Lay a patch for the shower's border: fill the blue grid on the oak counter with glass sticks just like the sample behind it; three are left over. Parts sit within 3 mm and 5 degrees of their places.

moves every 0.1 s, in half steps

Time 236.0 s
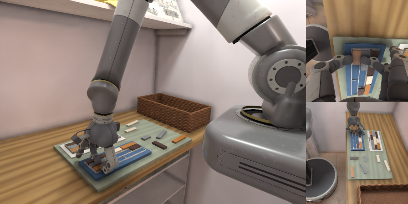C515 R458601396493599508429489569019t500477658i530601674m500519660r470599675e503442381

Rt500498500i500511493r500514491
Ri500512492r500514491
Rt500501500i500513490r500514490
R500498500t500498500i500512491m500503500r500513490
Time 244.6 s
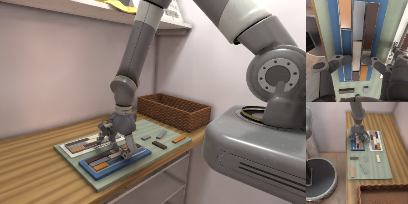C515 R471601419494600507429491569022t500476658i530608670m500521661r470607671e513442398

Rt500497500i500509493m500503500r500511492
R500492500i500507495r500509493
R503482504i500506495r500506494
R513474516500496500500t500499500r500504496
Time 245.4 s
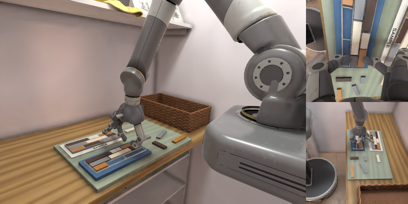C515 R480595431494600506423491564028t500473658i530619662m500525660r470625657e525438405

R566498584498486500500i500503497e573506565
R569500586498486500500i500503497e569510557
R567502586500486500500i500503497e568512551
R565502587500486500500i500504496
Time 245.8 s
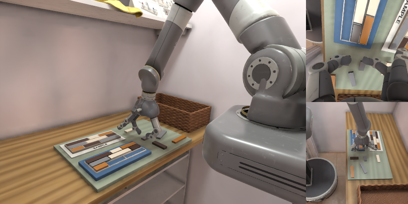C515 R493594447493600504417492556029t500473658i530616664m500525660r470625657e540440418

R564502585500486500500
R564508583500486500500i500506495
R561514579500486500500
R551512567500488500500
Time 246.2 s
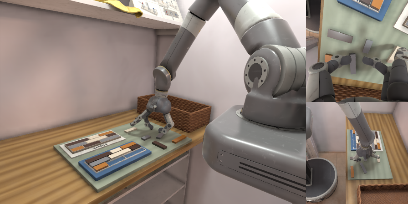C515 R507596466492600503412492546029t500473658i530616664m500525660r470625657e555445428

R541508553500492500500i500505496
R528504535502494500500i500505496
R517504521i500505496
R508512511i500504496
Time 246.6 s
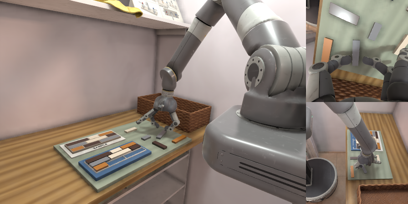C515 R515598477492600503409492540029t500473658i530622660m500525660r470625657e561449432

R503520504500500500500i500503497
R498516500
hold
hold
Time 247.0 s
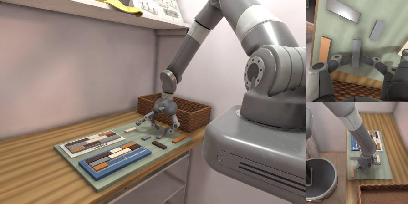C515 R516601477492600503409492540029t500473658i530624657m500525660r470625657e560451433

hold
R500512500
R500526498502500500500t500504499m500496500
R500524498t500505499m500495500
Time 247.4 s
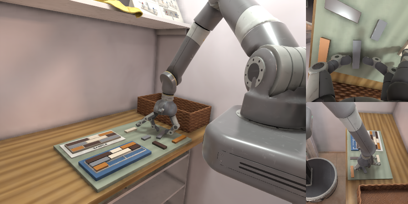C515 R516602477492600503409492540029t500473658i530625657m500525660r470625657e559452434

R500512498t500505500
Rm500495500
R500500500t500503500m500495500
Rt500503500m500495500
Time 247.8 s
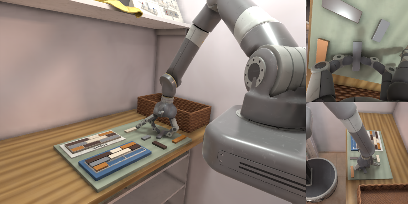C515 R516605477492600504409492540017t500478658i530625657m500518660r470625657e558453435

Rt500504500m500495500
Rt500501499i500499501m500496498
R500494500t500506496i500493506m500489493r500496503
R500484500t500510494m500482489r500493506
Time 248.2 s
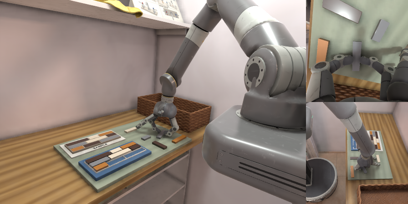C515 R516604477492600504409492540015t500478658i530623658m500517660r470623658e558453435

R497470495500504502500t500511493i500492506m500482489r500493506
R491460484500506502500t500513493i500492506m500480489r500492506
R478460462500508500500i500492506r500492506
R466466442500512500500i500492505r500492506
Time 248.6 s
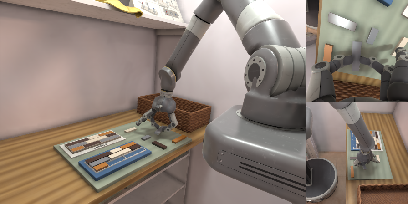C515 R512596471492600504411491545015t500478659i530612667m500516660r470613666e558446429

R458480425500514500500t500513492i500492505r500492505
R452492416500516500500i500492505r500492505
R450498414500514500500i500492505r500494504
R450500414500514500500i500492504r500493504
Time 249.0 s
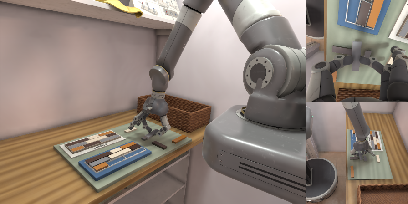C515 R503594455492600506416490554015t500478659i530603672m500516660r470605672e546439419

R452502414500514500500r500496502
R452504416498516500500i500496502r500498501
R455508419500514500500i500496502r500498501
R458510425500512500500
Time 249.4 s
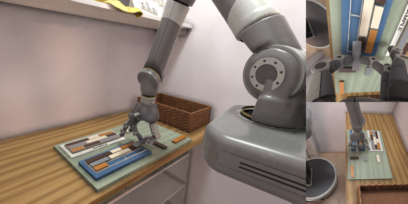C515 R491596434493599507424490564015t500478659i530596676m500516660r470600674e532436408

R464508434500510500500
R471506449500508500500
R481504467500506502500
R488500482500504502500
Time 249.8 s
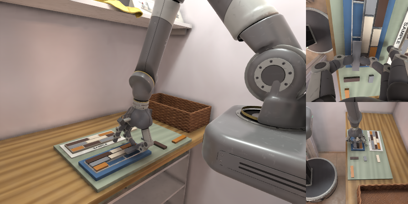C515 R485597425492599508428489569015t500478659i530595677m500516660r470599675e523436400

R494498491
hold
hold
hold
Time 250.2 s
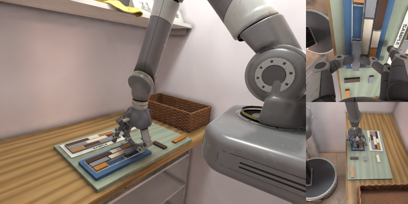C515 R485597424492599508428489569015t500478659i530595677m500516660r470599675e522436399

hold
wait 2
R502508502498500498500
R502516502495500497500
R500518502
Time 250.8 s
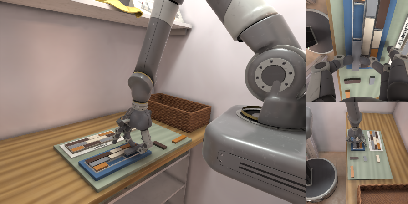C515 R485598424493600507428491569015t500478659i530595677m500516660r470599675e522438401

R498516500t500510494m500485492r500499500
R500510498t500504498m500495498
R500504500t500499500m500501500r500501500
Rt500497500m500502500r500501500
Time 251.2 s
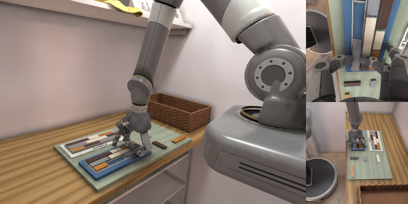C515 R485601424494600506428492569015t500478659i530595677m500517661r470599675e520439403

R500500500t500496500m500504500
Rt500497500i500507497m500505500r500505497
Rt500499500i500517491m500503500r500513492
Ri500517490r500514491
